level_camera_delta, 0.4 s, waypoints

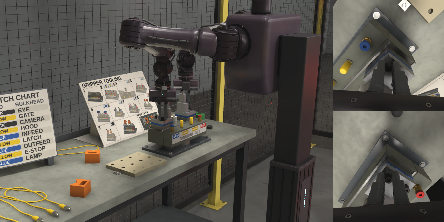R 92 517 2070, 1 100 -8, 100 0 5, 12. L -10 518 1877, 0 100 8, -100 0 2, 12. Base. Camera 657, 0 25 97, 100 -1 0

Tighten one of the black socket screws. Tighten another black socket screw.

R500500499499608500495 L500499501500608500494 B500500500
